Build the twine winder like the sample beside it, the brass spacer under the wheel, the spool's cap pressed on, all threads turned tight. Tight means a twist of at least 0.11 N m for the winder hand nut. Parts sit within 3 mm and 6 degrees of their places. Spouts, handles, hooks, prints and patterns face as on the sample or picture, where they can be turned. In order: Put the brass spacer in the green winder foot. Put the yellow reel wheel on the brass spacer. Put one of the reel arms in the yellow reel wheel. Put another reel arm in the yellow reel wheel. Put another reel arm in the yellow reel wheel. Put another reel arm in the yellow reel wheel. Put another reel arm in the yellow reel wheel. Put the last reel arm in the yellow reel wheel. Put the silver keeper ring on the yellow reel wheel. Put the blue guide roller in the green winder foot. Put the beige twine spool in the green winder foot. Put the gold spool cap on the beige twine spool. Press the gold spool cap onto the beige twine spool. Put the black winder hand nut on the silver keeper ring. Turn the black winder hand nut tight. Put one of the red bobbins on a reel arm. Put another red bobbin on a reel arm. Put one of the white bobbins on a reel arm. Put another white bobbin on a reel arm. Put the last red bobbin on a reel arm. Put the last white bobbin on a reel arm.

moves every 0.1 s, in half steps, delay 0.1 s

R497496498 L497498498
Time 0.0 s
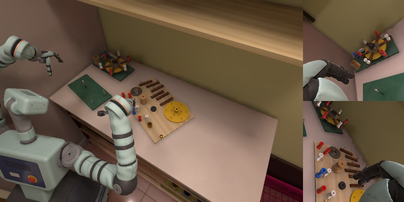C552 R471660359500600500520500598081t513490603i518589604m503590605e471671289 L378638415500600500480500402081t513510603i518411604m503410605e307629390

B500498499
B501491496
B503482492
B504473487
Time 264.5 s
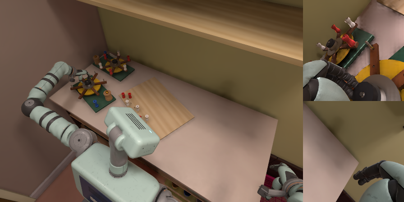C552 R591645284500600500553500585081t513490603i518589604m503590605e567654214 L384705457500600501435501424027t523481604i519438606m504445605e355661369

Lt499502500i500499500m500499500
Lt499502500i500499500m500497500
Lt499502500i500498500m500496500
Lt498505500i500495499m500490500
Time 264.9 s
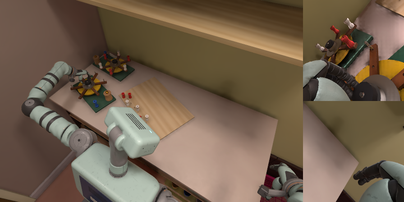C552 R591645284500600500553500585081t513490603i518589604m503590605e567654214 L384705457500600500434501425031t523484604i518436606m503444604e355661369

L502496494499502502500t494509500i501490499m501484500
L501496496t492507500i502493499m502486500
Lt493504500i501498500m502493500
Lt495501500i501502500m501499500
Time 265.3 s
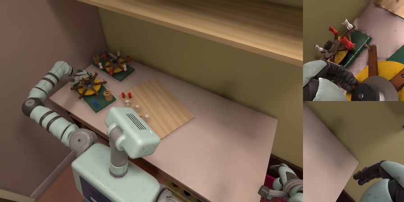C552 R591645283500600500553500585081t513490603i518589604m503590605e567654214 L384705457500600500433500425051t517491604i519428605m505429605e355661369

hold
hold
hold
L500494497
L502482497t499499500
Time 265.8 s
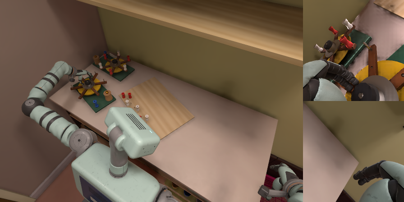C552 R591645283500600500553500585081t513490603i518589604m503590605e567654214 L384705457500600500433500425050t514492604i520430605m505429605e355661369

L509470494500496500500
L532468487500490500500
L561470478500486500500e496504495
L584480471500480500500
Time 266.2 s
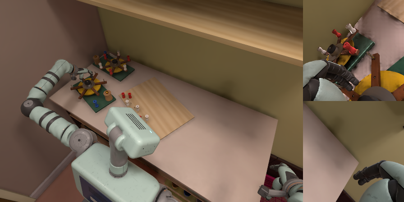C552 R591645283500600500553500585081t513490603i518589604m503590605e567654214 L388701456500600500436500423049t513491604i520430605m505429605e355660368

L600492467500476500500
L604498465500476497500
L605500464500474497500
L605500464498474499500
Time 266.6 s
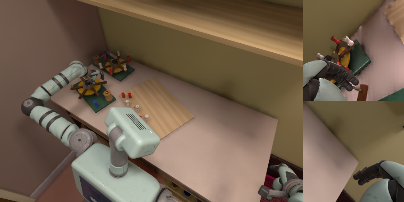C552 R591645283500600500553500585081t513490603i518589604m503590605e567654214 L412699449499600500452500412049t513491604i520430605m505429605e355659369

L605500464498474499500
L602502464501474498500
L598504466501476498500
L582516471500480497500
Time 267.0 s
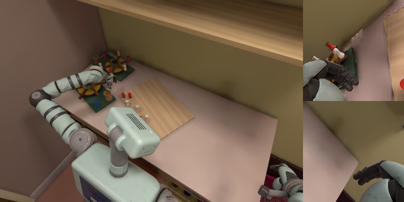C552 R591645283500600500553500585081t513490603i518589604m503590605e567654214 L432700442499600500468500405049t513491604i520430605m505429605e363656378

L561528478498484499500e549486542
L535528486498490499500
L512522494
L500514497
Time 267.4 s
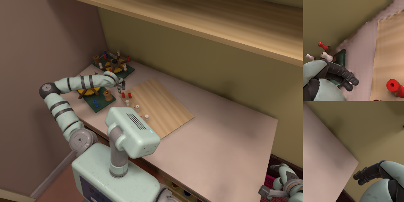C552 R592645283500600500553500585081t513490603i518589604m503590605e567654214 L447706437499600499480499402049t513491604i520430605m505429605e372653387

hold
hold
hold
L498508499t500495500i500506500m500505500
L498518499
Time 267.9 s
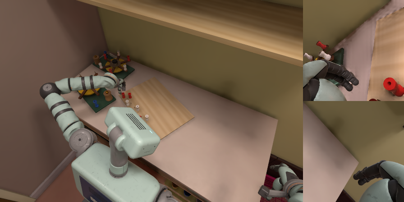C552 R591645283500600500553500585081t513490603i518589604m503590605e567654214 L447707437500600499480499402049t513491604i520430605m505429605e372653388

L498526499503498500500t500495500
L500532497t500496500i500504500m500504500
L498528496t500496500m500504500
L497518498i500501500m500501500
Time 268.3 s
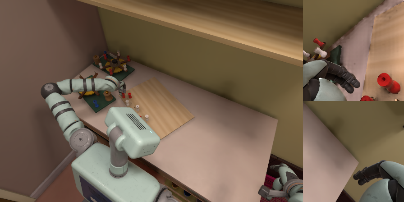C552 R591645283500600500553500585081t513490603i518589604m503590605e567654214 L447713437500600500481500402038t513486604i520436605m505434605e373654389

L498508499t501489498i499505499m500504499
Lt500499500i500501500m500501500
Lt500491498i500505499m500505499
L498496499t499504501i501498501m500500501
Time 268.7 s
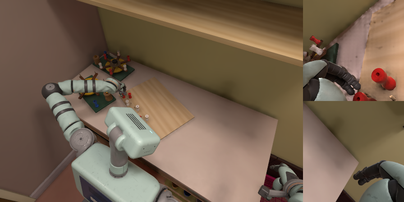C552 R591645283500600500553500585081t513490603i518589604m503590605e567654214 L447716437500600500481500402027t513479603i519440605m505438604e373655389

Lt500501501i500501501m500501501
Lt500497501i500505501m500505501
Lt500490500i500512500m500511500
Lt500498500i500503500m500502500
Lt500495499i500503499m500502499
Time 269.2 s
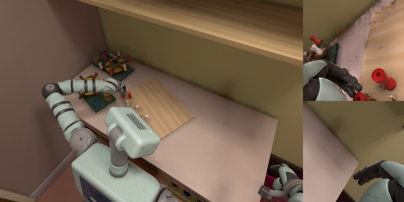C552 R591645283500600500553500585081t513490603i518589604m503590605e567654214 L447716437500600500481500402019t513476604i520445606m505444605e373655389

Lt501492497i499504498m500502498
Lt501492498
Lt500497499i499503499m500501500
Lt500496499m500502500
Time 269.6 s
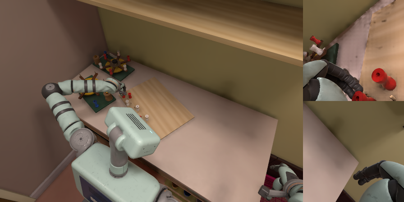C552 R591645283500600500553500585081t513490603i518589604m503590605e567654214 L447716437500600500481500402015t513473604i520446605m505446604e373655389

Li499504499
Lt501495499
Lt501494499
hold
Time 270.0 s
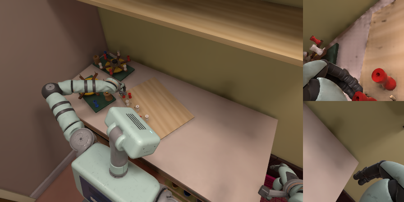C552 R591645283500600500553500585081t513490603i518589604m503590605e567654214 L447716437500600500481500402015t513474604i520447605m505446605e373655389

Lm500502499
Lt501493498i500505499m500503499
hold
hold
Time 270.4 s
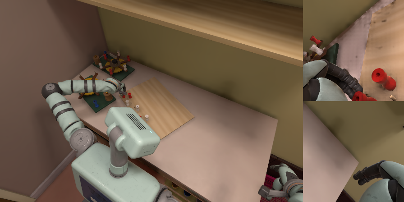C552 R591645283500600500553500585081t513490603i518589604m503590605e567654214 L447716437500600500481500402015t513474604i520447605m505446605e373655389

L498494499t501492498m500503499
L498490499m500504499
L498478499
L498464499i499505499
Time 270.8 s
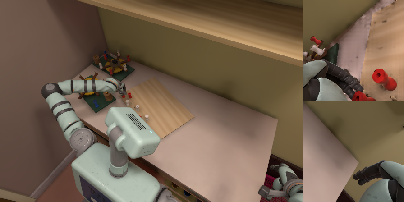C552 R591645283500600500553500585081t513490603i518589604m503590605e567654214 L447715437500600500481500402014t513473604i521447605m505446605e373655389

L497448498
L491434498500498500500t500492498
L471430498500492500500
L450434497500486500500t501491497
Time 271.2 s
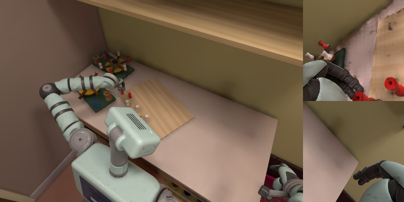C552 R591645283500600500553500585081t513490603i518589604m503590605e567654214 L447707437500600500481500402014t513473604i521447606m505447605e372653387

L422450497500478500500i499505498m500504498
L400470497500472500500
L388482499500468500500
L388488499499468502500e457526450
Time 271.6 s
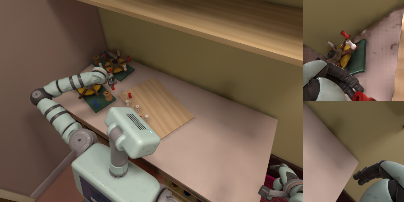C552 R591645283500600500553500585081t513490603i518589604m503590605e567654214 L430694437501600501497501400013t513473604i521447605m505447605e362655378

L401492498499470502500e466528459
L418494499502476501500e473518462
L442498497502482501500e485510476
L464502498499488502500e491504486
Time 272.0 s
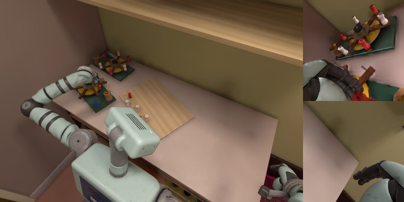C552 R591645283500600500553500585081t513490603i518589604m503590605e567654214 L409692436501600501519501402013t513473604i521447605m505447604e354660367

L483500500e498500496
hold
hold
hold
